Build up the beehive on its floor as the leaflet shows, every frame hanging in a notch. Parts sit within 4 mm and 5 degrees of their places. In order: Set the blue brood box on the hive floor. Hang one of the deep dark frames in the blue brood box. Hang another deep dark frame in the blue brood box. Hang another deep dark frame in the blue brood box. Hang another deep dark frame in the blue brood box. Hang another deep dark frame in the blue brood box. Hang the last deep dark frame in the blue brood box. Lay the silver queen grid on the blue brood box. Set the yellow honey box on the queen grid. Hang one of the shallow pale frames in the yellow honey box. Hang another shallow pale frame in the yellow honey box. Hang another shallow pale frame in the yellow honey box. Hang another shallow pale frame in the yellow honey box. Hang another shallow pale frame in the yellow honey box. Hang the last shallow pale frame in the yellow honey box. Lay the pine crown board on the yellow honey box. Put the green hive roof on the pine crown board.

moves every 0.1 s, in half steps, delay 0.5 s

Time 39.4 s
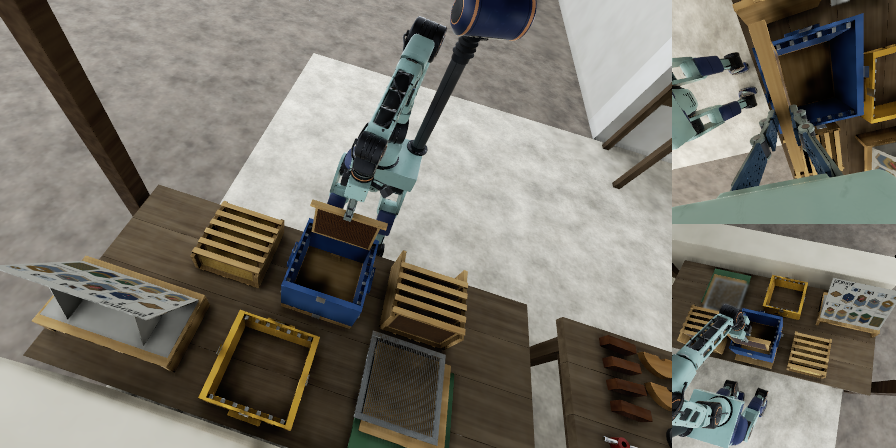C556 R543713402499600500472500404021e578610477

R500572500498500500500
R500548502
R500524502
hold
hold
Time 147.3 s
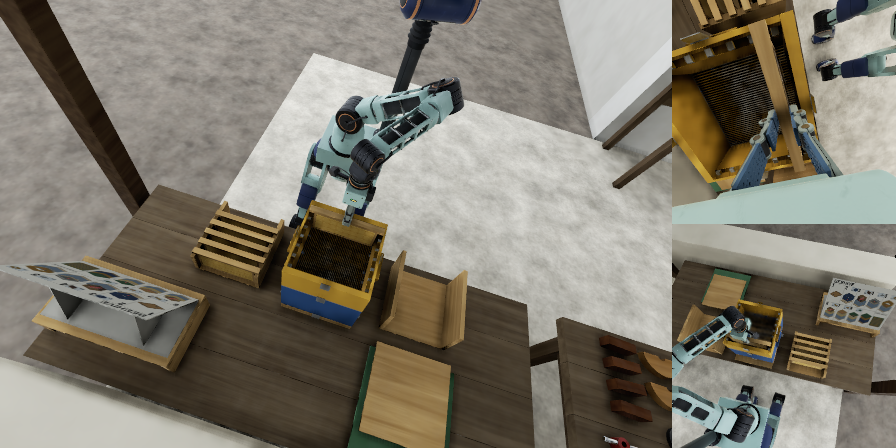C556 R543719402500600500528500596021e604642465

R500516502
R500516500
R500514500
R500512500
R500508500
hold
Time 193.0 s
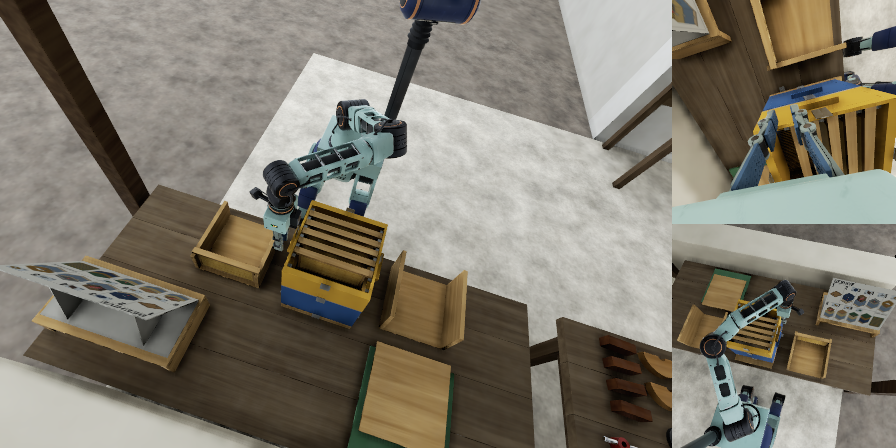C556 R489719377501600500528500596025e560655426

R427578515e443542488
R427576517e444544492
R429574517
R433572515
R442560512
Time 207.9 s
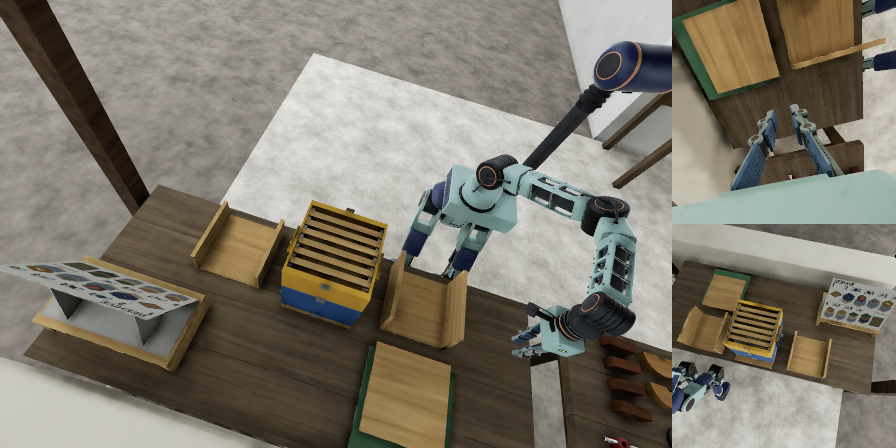C556 R660712304500600500529500596025e708657376

B503523500
B502521500
B502520500
B502518500
B502516500
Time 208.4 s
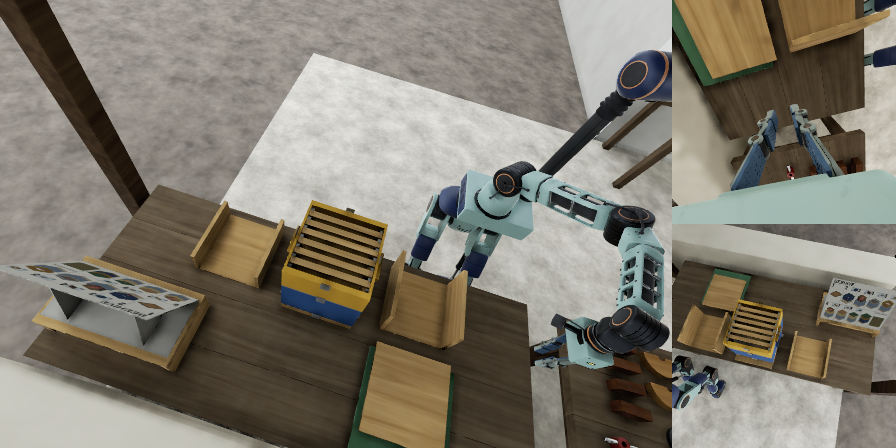C556 R675712298500600500529500596025e723657370

B501514500
B501512500
B501509500
B501507500
B501506500
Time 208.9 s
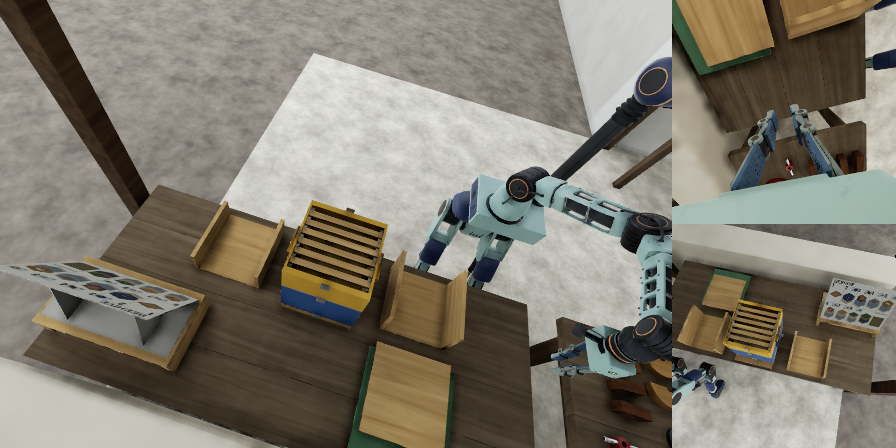C556 R685712294500600500528500596025e734657366

hold
B500502500
hold
hold
hold
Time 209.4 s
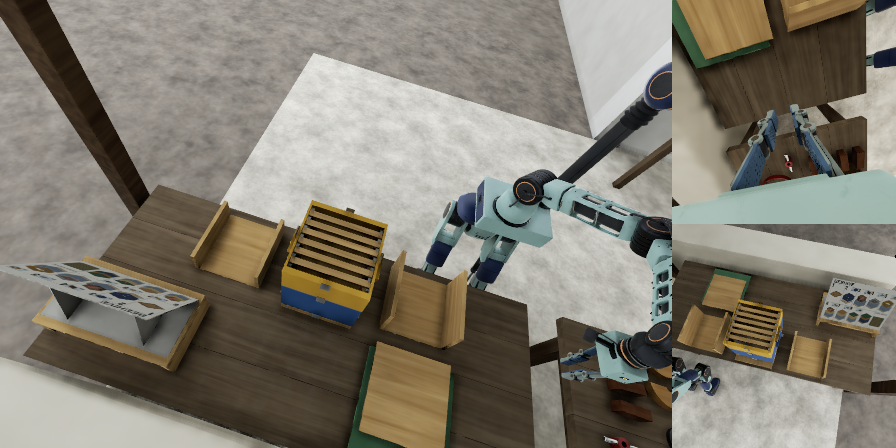C556 R691712291500600500529500596025e739657364

hold
R486508507496500502505
R471518513490502504500
R449528522482502509500
R433538527477502513500
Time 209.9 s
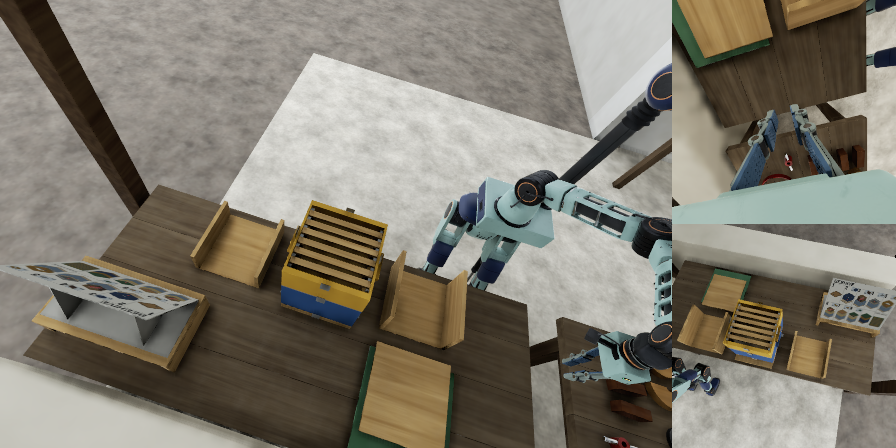C556 R692712291500600500529500596025e740657363

R421544533475502513500
R415548536473502515500
R414548538471504515500e521500513
R414548538471504515500
R413548536473504517500
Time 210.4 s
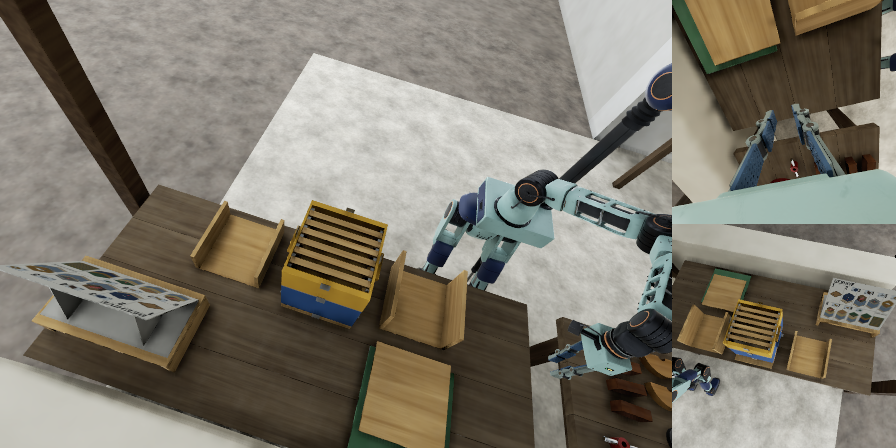C556 R684717294496599490529510595030e744656366

R414548538473504517500e484494495
R415548536473502515500e471496485
R414550538473504515500e459508474
R414550538471504515500e454528460
R414550538471504515500e446550448
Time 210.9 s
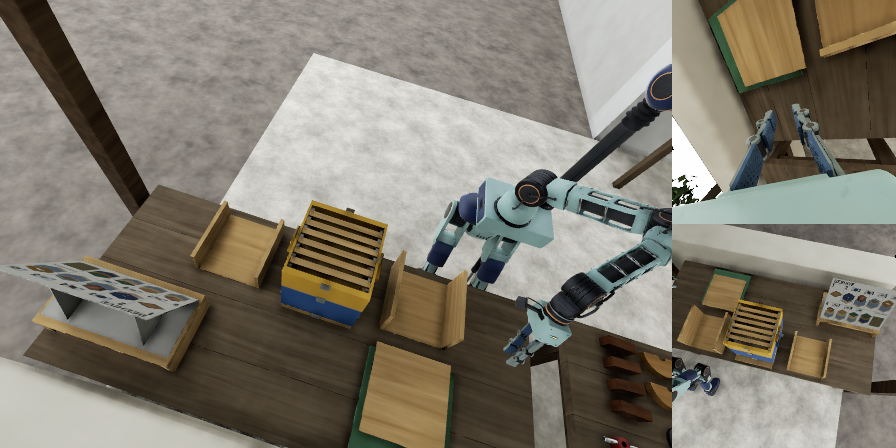C556 R660730304483592464529539587030e750654370

R413548536473504515500e437568443
R413548536473502515500e425582441
R417550536473502515500e416590448
R421556533473504515500e410592458
R443562524480502511500e429586469
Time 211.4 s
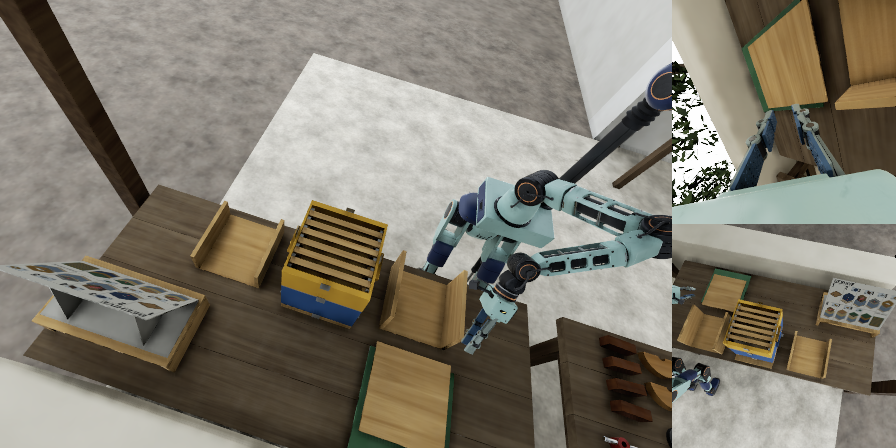C556 R637744314470576442524564572030e741655364

R467568515488502507500e447578482
R486572505e472566489
R496578500
R502576500500500500500
R502574500
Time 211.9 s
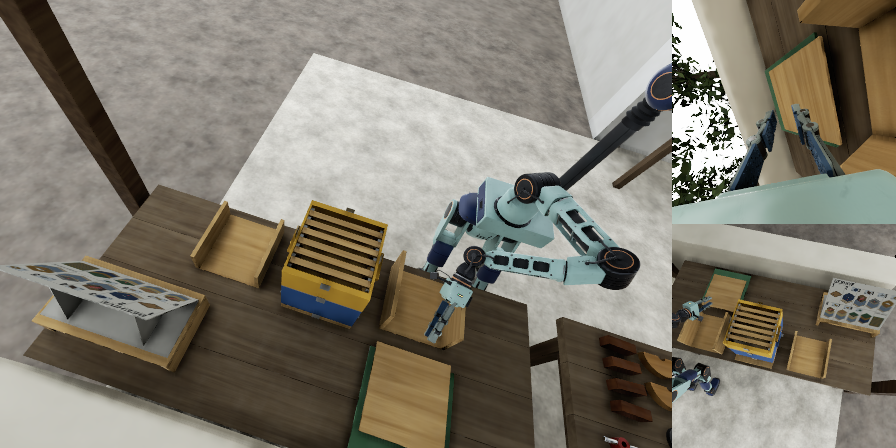C556 R615758323459555427516583553030e720677350

R500560500
R500544500
R500522500
R500506500
hold
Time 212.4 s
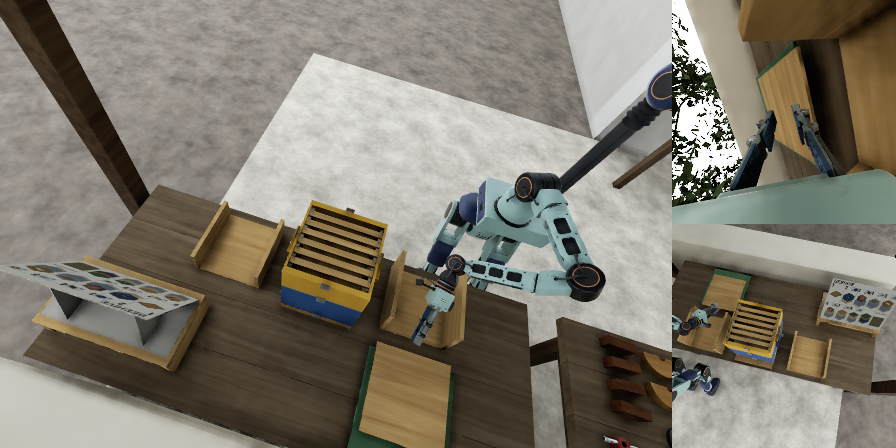C556 R612779325458551425515585550030e711695346

hold
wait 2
R500514498
R498528494
R491532484e494528502
R487526475
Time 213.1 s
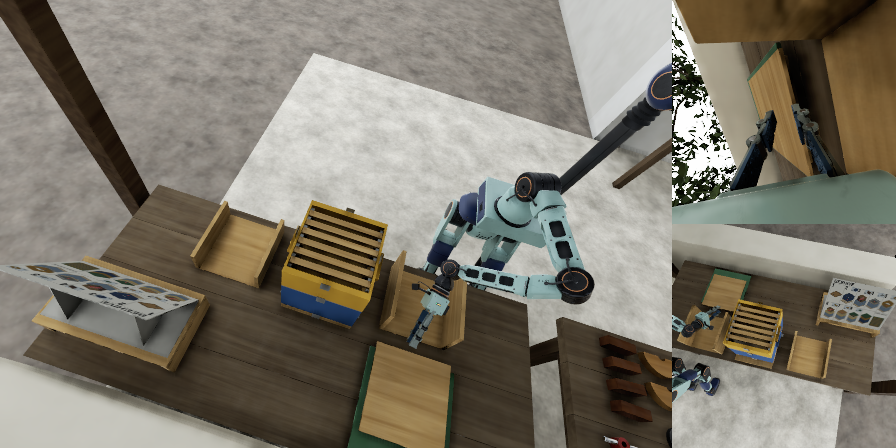C556 R612787324458552425515585550030e708702346

R485522473
R487516477
R489514480
R491512482
R494508490
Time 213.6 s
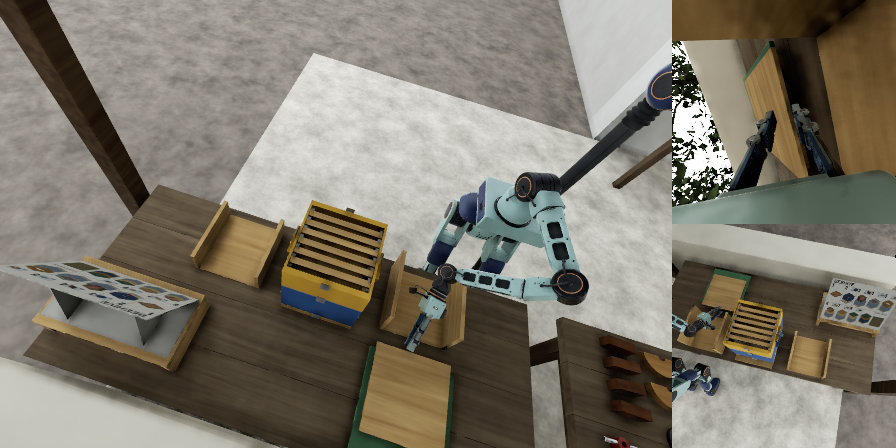C556 R611792322458552425515585550030e708706347

hold
hold
hold
hold
R500500500500500500470
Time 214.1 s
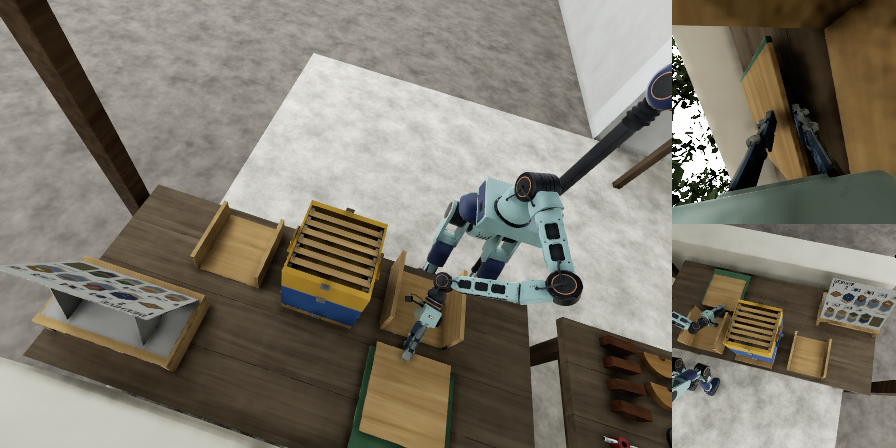C556 R608796316458552425515585550030e705708347

hold
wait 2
R500498500
R502486500
R502466500
R500448498
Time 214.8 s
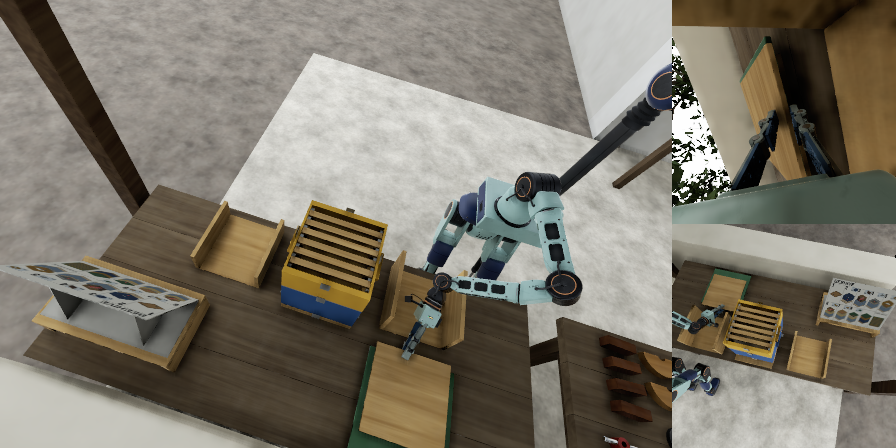C556 R608796316458552425515585550022e705709347

R498434494
R498420490
R497410488e524430501
R495400488508500500500e524424507
R496396490514498497500e526412511
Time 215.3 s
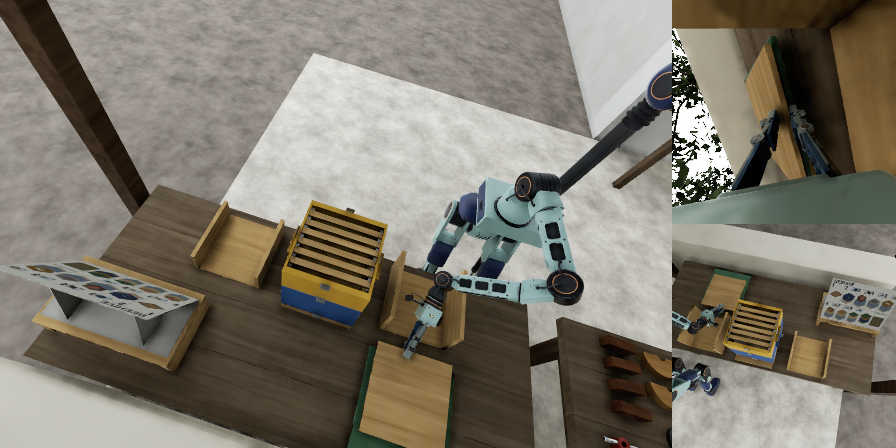C556 R608792316458550424515586549019e705706347

R498394492522498495500
R500396494530500493500
R500404496530500493500e521402533
R498402502524500495500e515422531
R494400506512500497500e509434530
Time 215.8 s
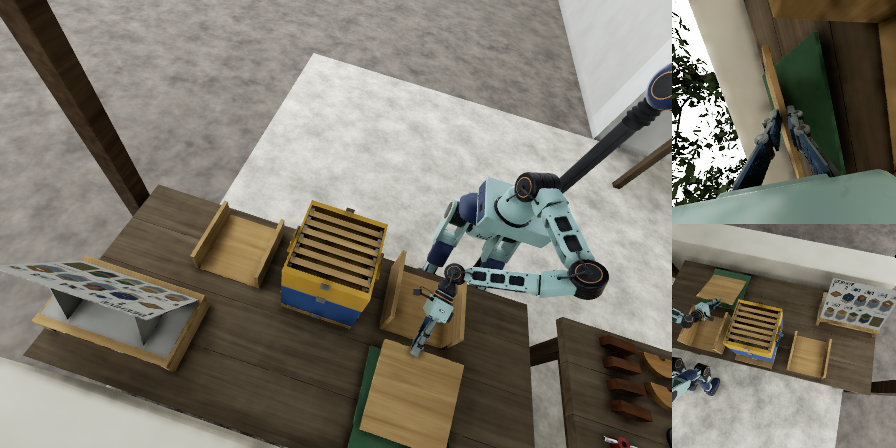C556 R607770314458552425516585550012e710689347

R489396515e499442530
R473404533e483450527
R458414552496500500500e467454525
R450420558e459460524
R451422560
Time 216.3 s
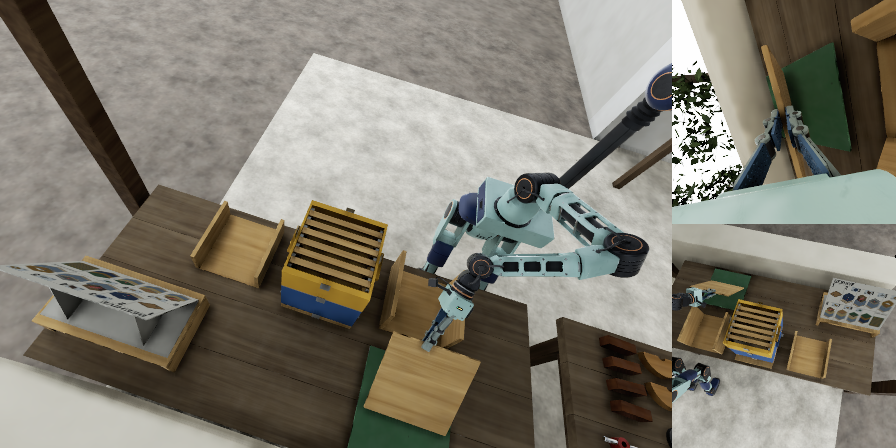C556 R607743313462571440520569569009e716662354

R451422560
R449422562
R449424564e453472528
R449430564e449478526
R445434566
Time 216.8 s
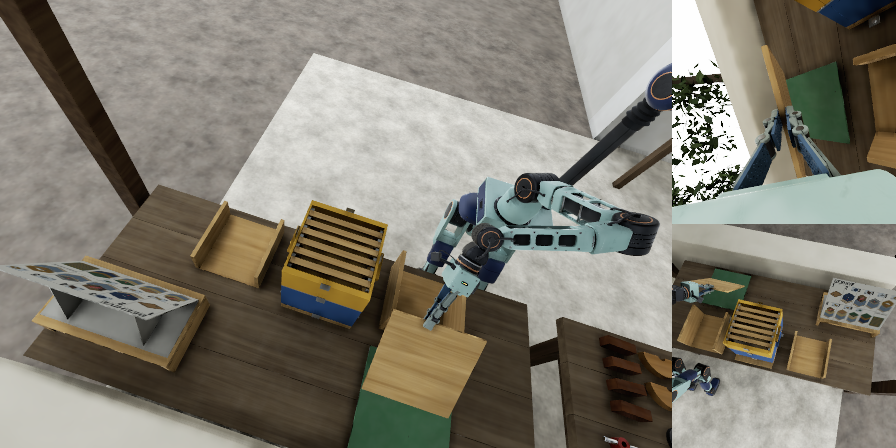C556 R598718323463572441520568571009e710649361

R441438571
R441440573
R441440573
R441440575e436490539
R441442575
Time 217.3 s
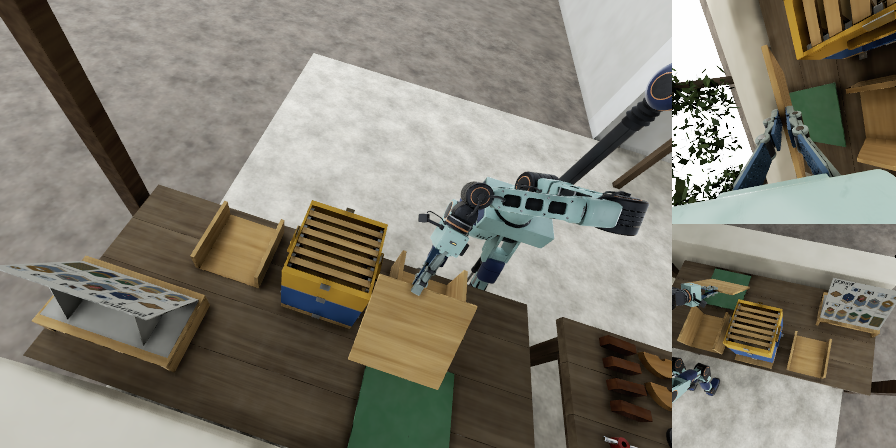C556 R584698340464572441520568570009e697640369

R439442573
R439442573
R439442577
R439444577
R439452577
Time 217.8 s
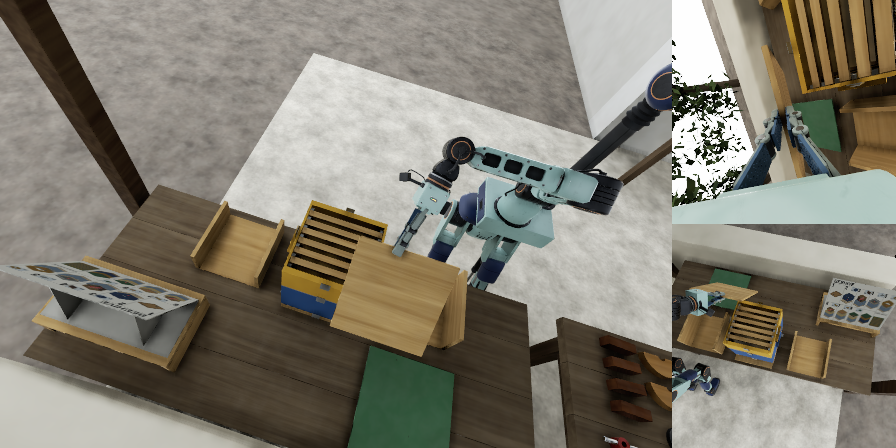C556 R568682360464572441520568571009e679636379

R435466579
R437492577
R441512573
R458522552
R475524531
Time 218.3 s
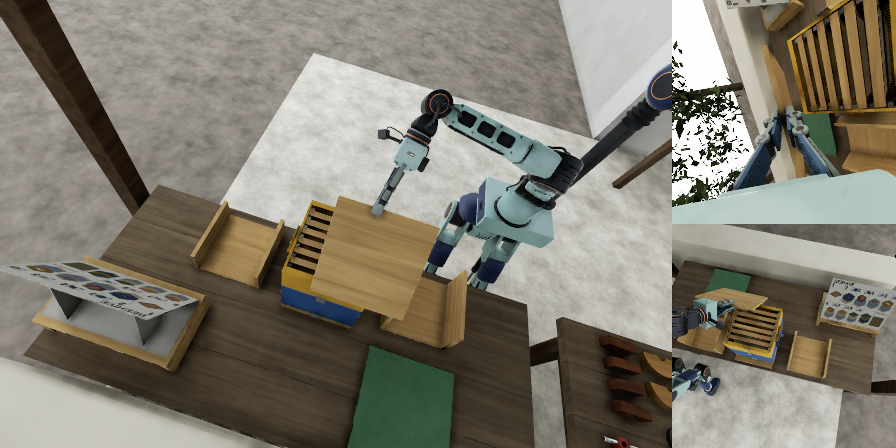C556 R552667380464572441521568571009e659636395

R491514512
hold
hold
R500498500496500500500
R500498500
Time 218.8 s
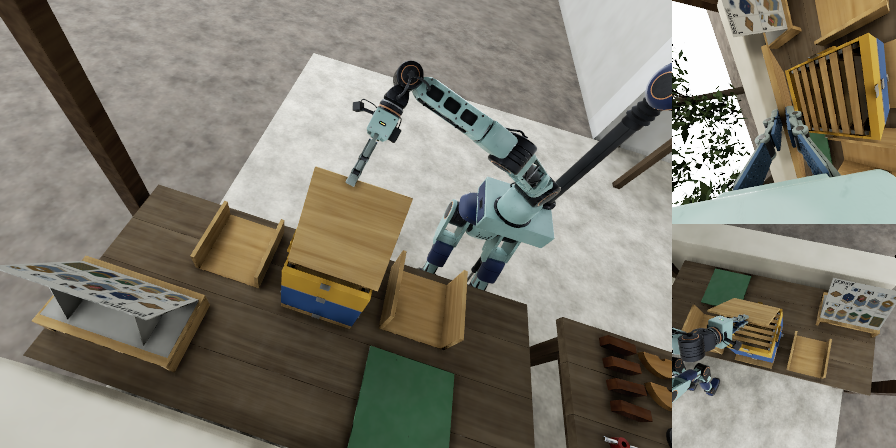C556 R536666400463572441520568570009e641643414

R500500502
R500512502496498498500
R500528502494496496500
R503544514486496499500e490516496
R507552528480498501500e496510492
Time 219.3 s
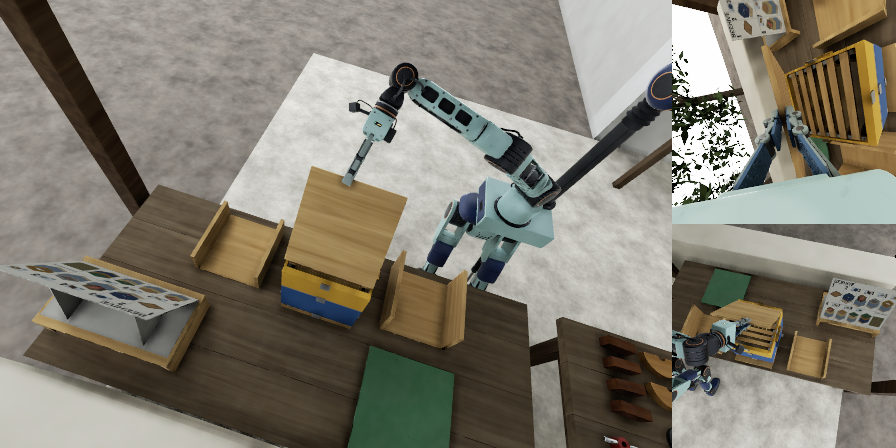C556 R535668401463571441520569570009e640644415

R514558539474500505500e498504498
R516564547470500507500
R516570549468500507500
R512570546468500507500
R512572538468500507500
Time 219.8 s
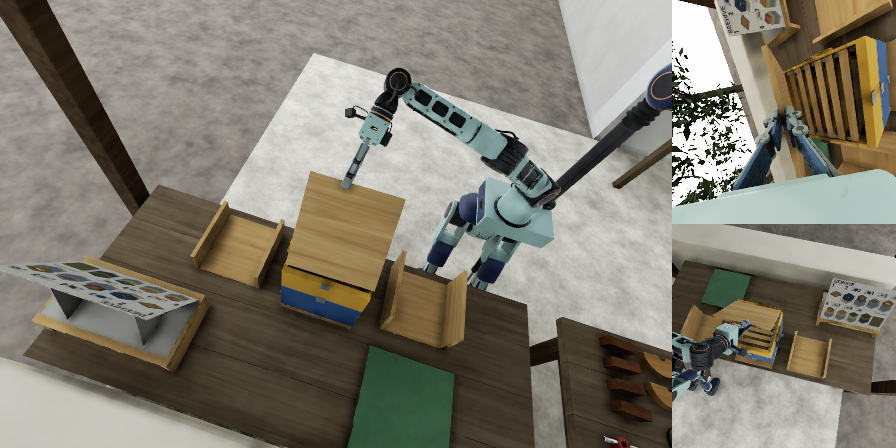C556 R535674402465569437520572567009e639647415

R509570534470500505500
R509562526474500505500
R507550520480500503500
R505538512484500503500e485518533
R504532510488500503500e489512530
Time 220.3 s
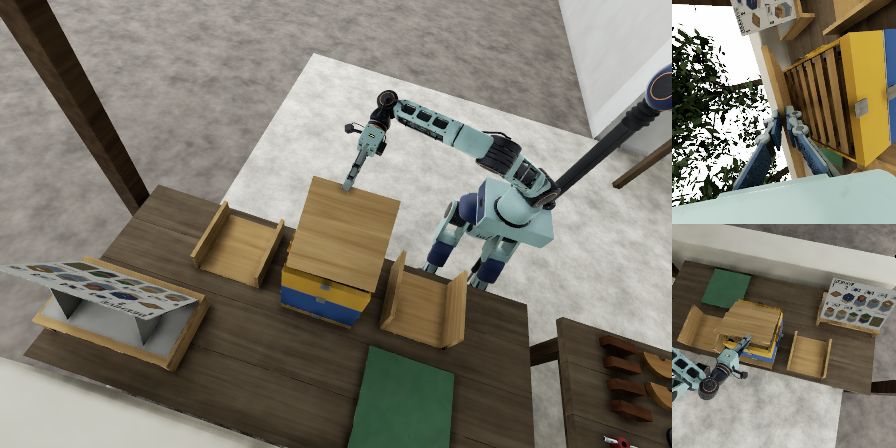C556 R538692414461545420513589544009e636650418

R502516506492500500500
hold
hold
hold
R500500500
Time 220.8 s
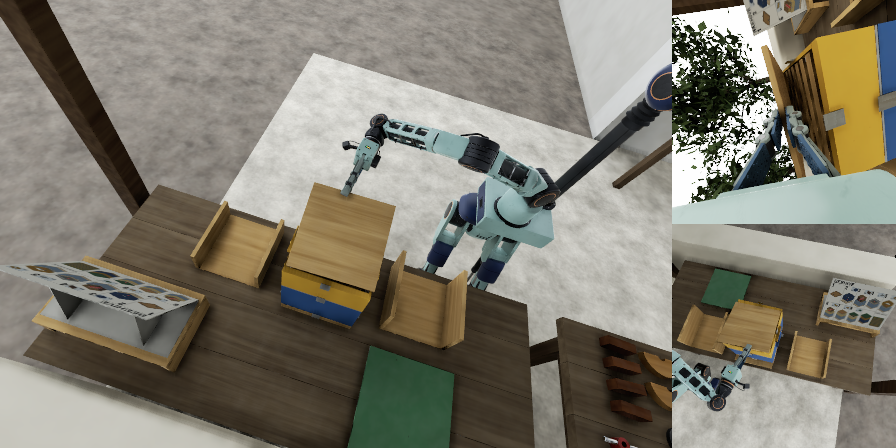C556 R540708421458524412507597523009e629658427

hold
R500500502500498498500
hold
hold
R502500500
hold
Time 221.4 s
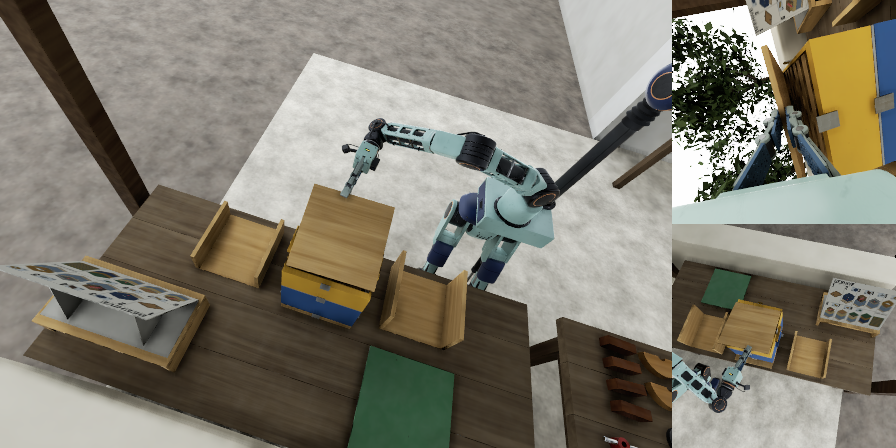C556 R540710421458521412506598520009e628659429

R502504500498500496500
R504510502498502498500
R504518504494504500500
R504522506492504500500e497506512
R502526506490502500500e495508522
R502528506490502500500e493512526
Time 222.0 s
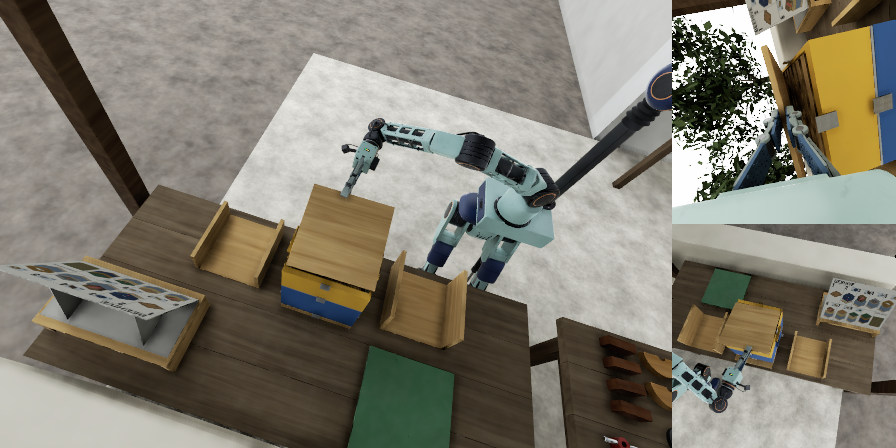C556 R540710422459521411506598521009e628660429

R500528506488502501500e491518524
R500524506490500500500e491520522
R500520504492500500500e495512522
R502516502494502500500e497506520
R502512500496502500500e497506514
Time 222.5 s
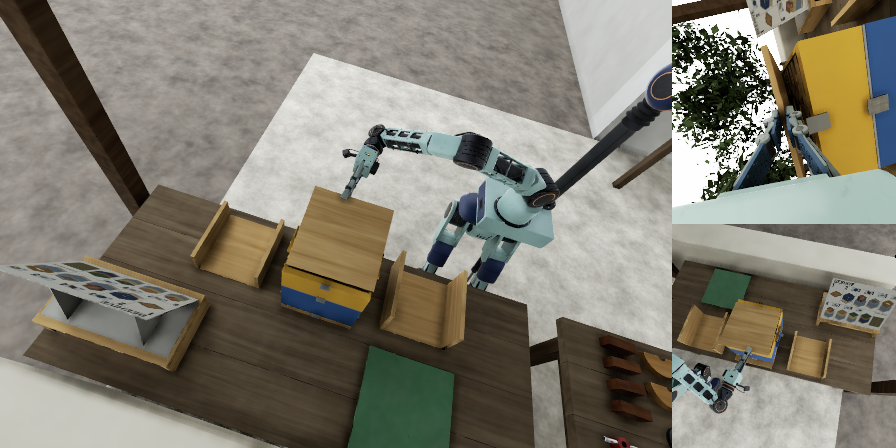C556 R541715422457516411505599515009e627662431

hold
hold
R500502500500500500512
hold
hold
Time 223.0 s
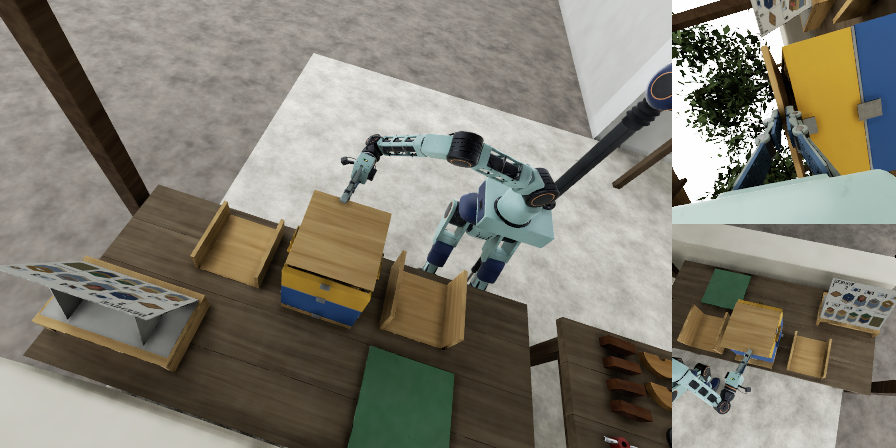C556 R541722423456507411503600507009e625666438

R500498500
R500498502
R505498516e503494520
R507498530e506490536
R510492536e505490534
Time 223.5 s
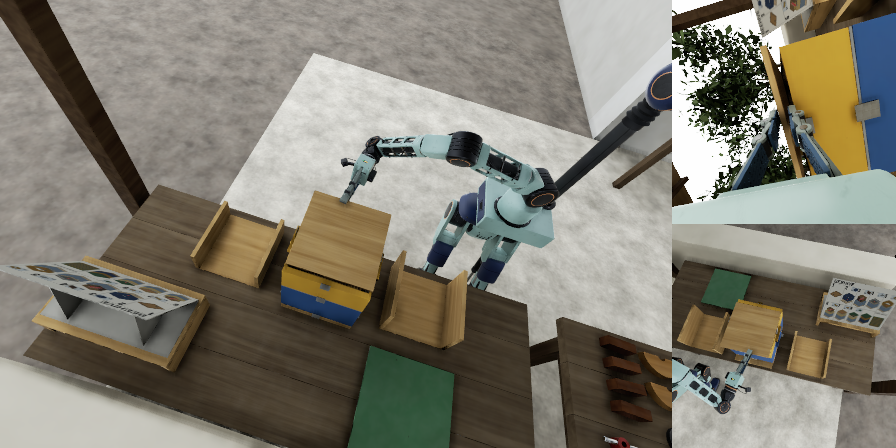C556 R541723423456506411502600506021e625666438

R509488528e507488528
R505482516e511482522
R502480502e511480514
R497488486
R493496472
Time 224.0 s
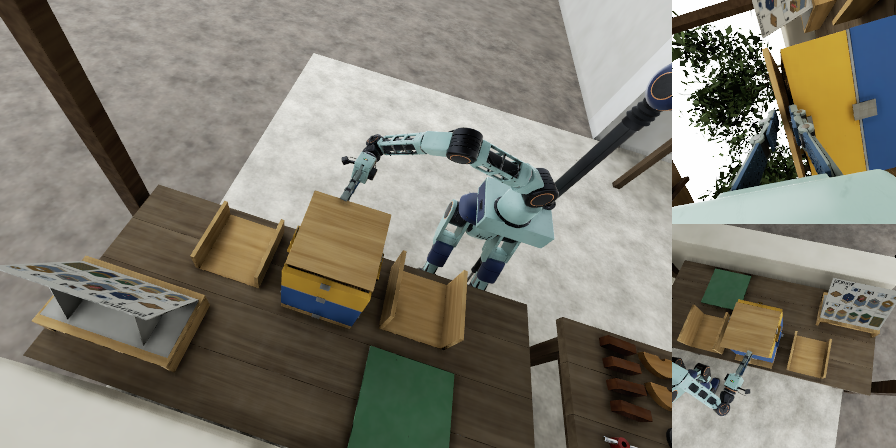C556 R542722427456506411502600506021e625665442

R489502466
R491502468
R493502472
R495500476
hold
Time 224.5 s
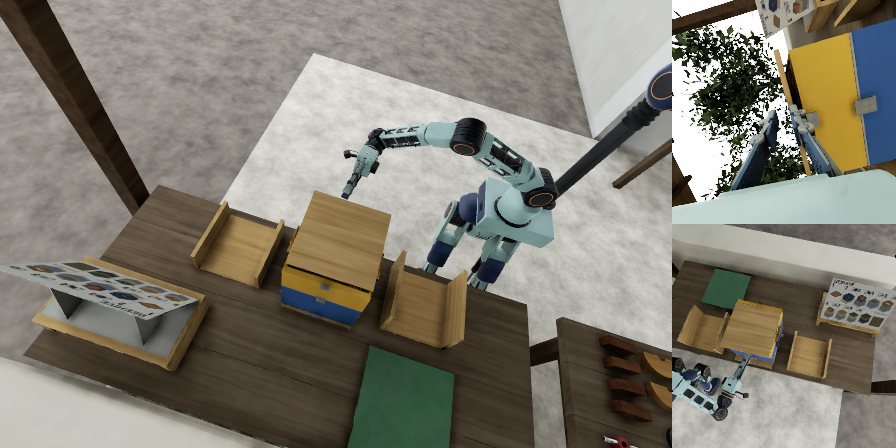C556 R543718429456506411502600506021e627661446

R498500500
R500500510
R503500512
hold
hold
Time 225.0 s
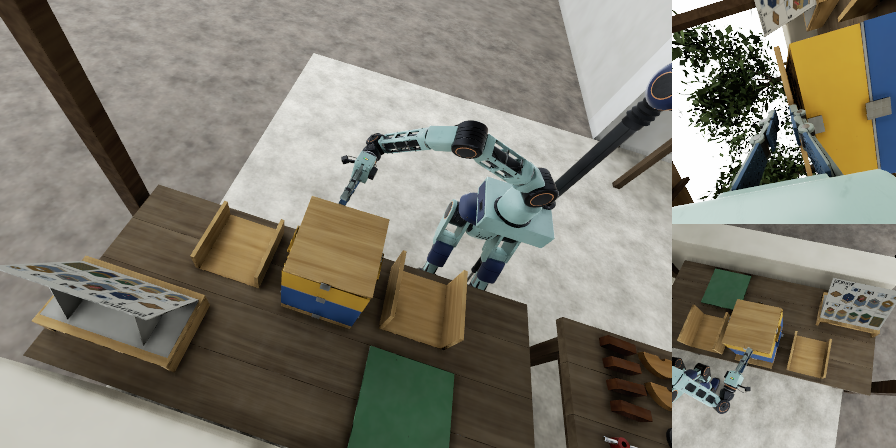C556 R541719422456506411502600506021e627660442

hold
R505494512
R507484524
R505460524
R503438514
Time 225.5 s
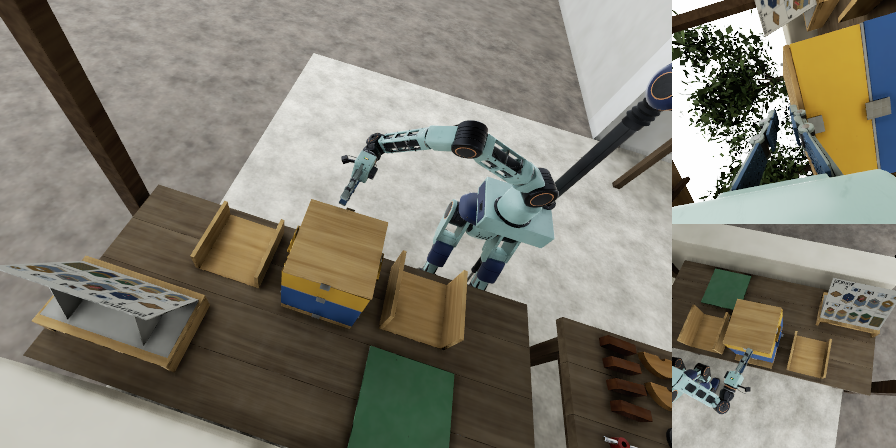C556 R541718423456506411502600506021e627661443

R498432502508500498500
R494438490514500493500
R489458476522500489500
R485476469527500485500
R483486467529500485500
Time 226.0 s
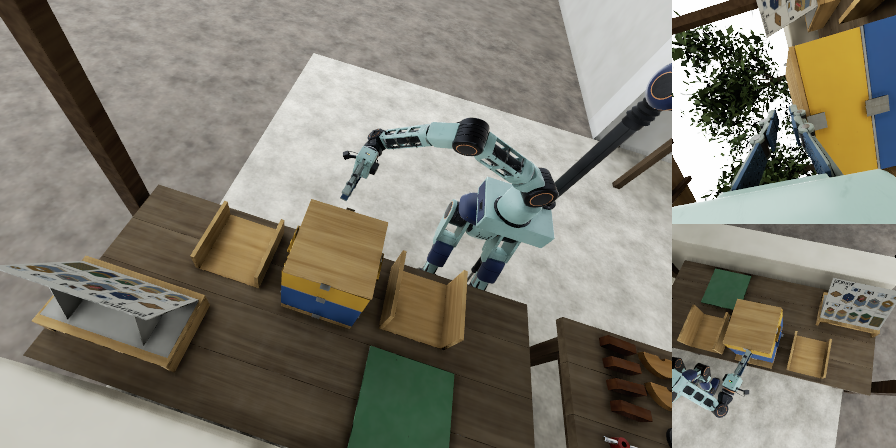C556 R542714427456506411502600506021e629658445

R483490467529500485500
R483490467529500487500
R482490465529500487500
R485490469527502487500
R485490473525502487500
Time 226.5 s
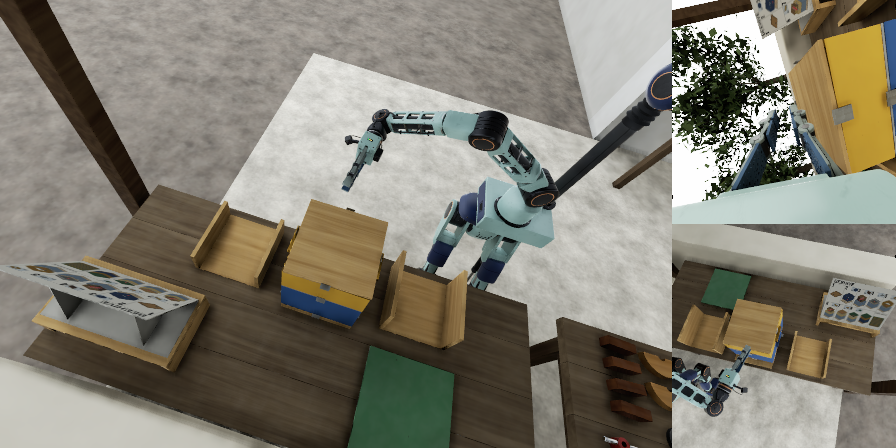C556 R540701423457523413510597521021e635647438

R489494478520500491500
R493498484514500493500
hold
hold
hold
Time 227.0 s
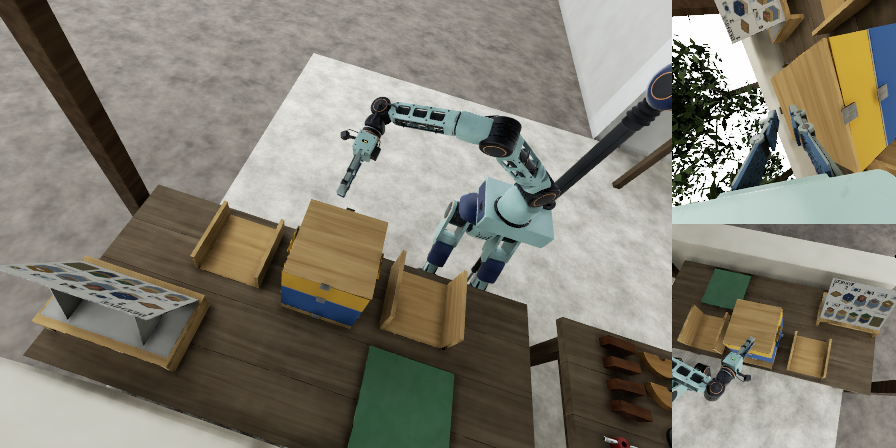C556 R535698414462551423522586546021e638643428

hold
R500498500
R500490500e500492500
R500476500e500478500
R500460500e500466500
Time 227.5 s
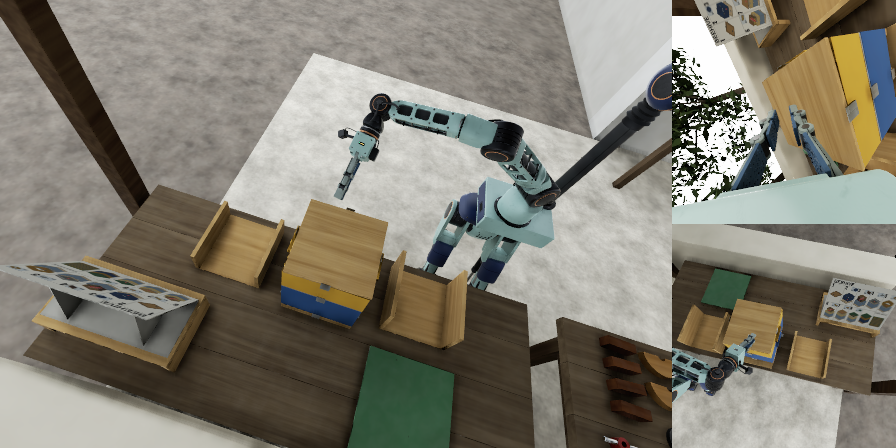C556 R534697411465562430527579555021e638644425

R500450500e500460500
R500452500e500458500
R500458500e500458500
R500462500e500460500
R500462500e500460500
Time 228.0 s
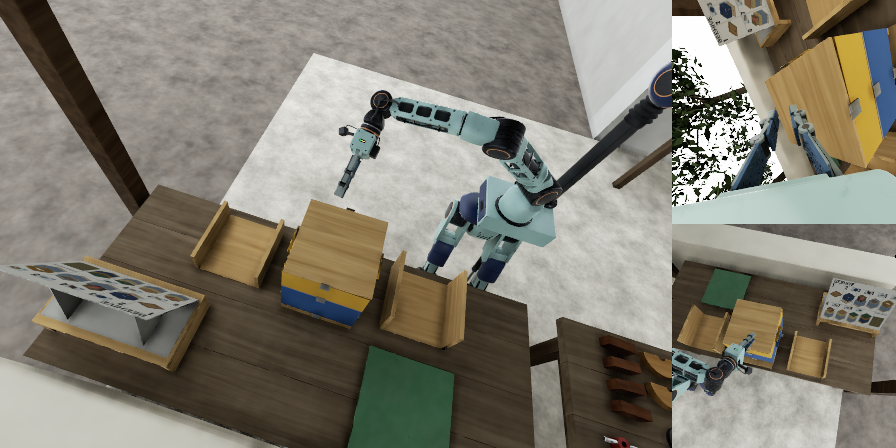C556 R534693411465561429527579555021e638642425

R500460500e500460500
R500466500e498462500
R500480500e498470498
Re498486500
hold
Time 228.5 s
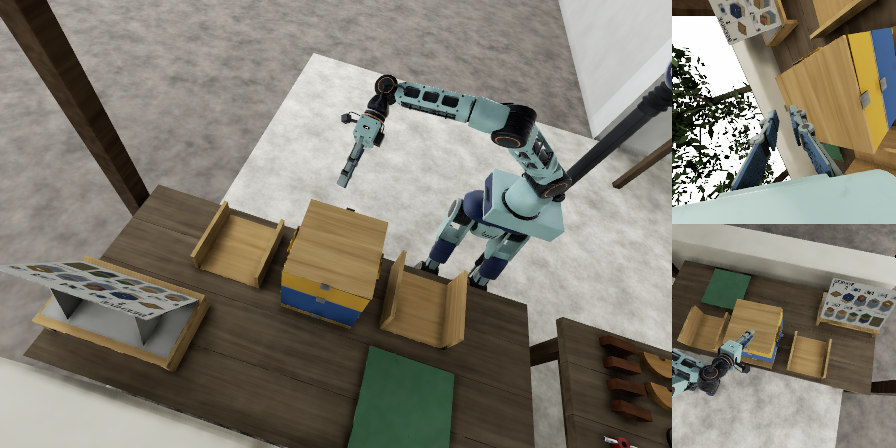C556 R534681411465561429527579555021e638630425

hold
R500498500
hold
B500499500
B500496500
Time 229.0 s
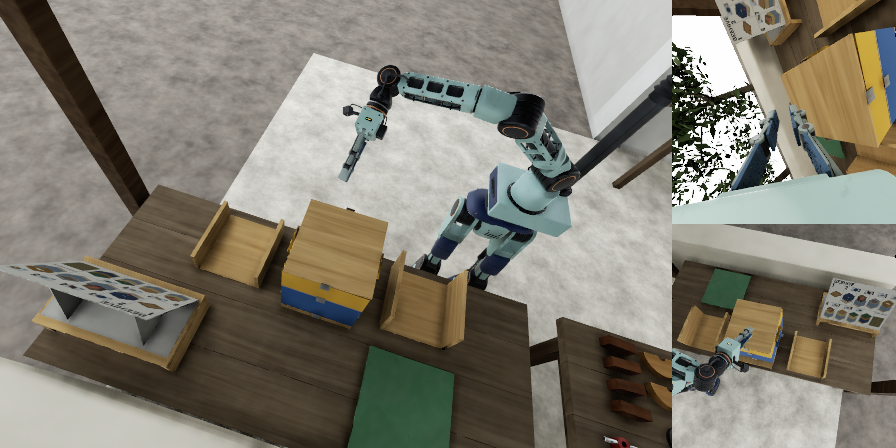C556 R534675411465561429527579555021e638622425

B500491500
B500486500
B500482500
B501478500
B501474500
B500471500
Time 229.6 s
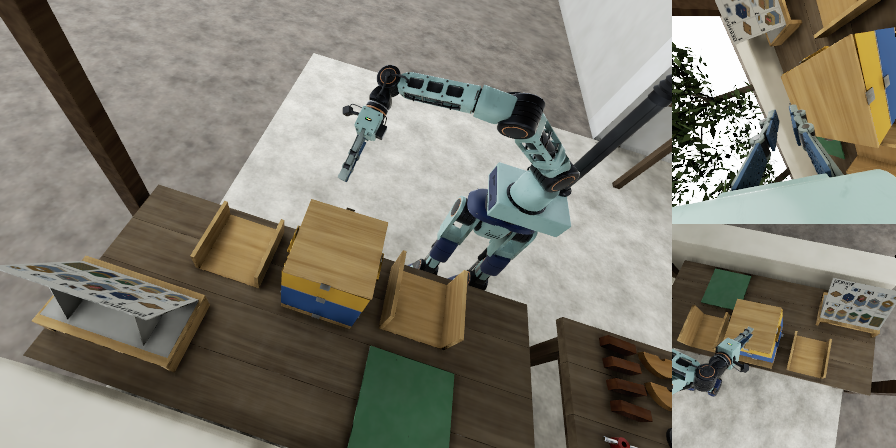C556 R533675411465561429527579555021e638622425

B500467500
B500466500
B501464500
B501464500
B501462500
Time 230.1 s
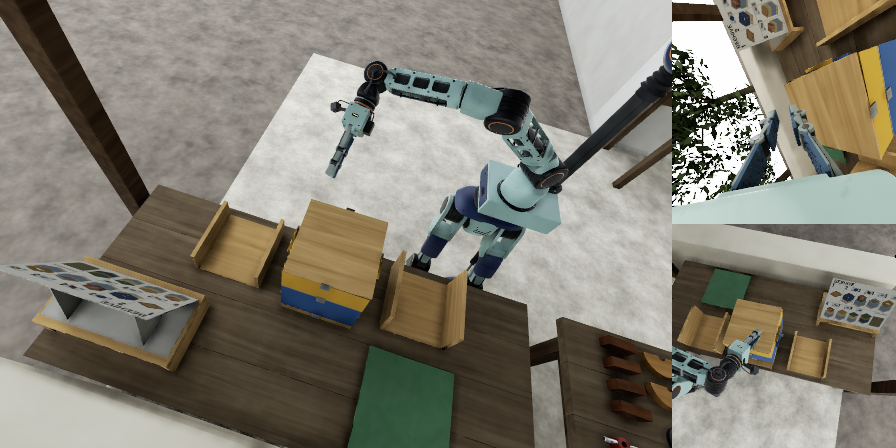C556 R523675414465561430527579555021e628622428

B500463500
B500464500
B501465500
B501467500
B500470500
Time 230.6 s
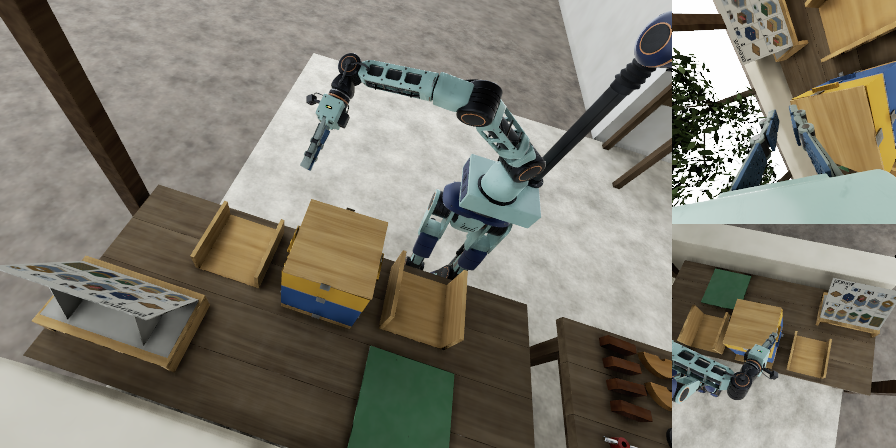C556 R505675419465561429527579555021e609622433

B500473500
B500476500
B501480500
B501484500
B500489500
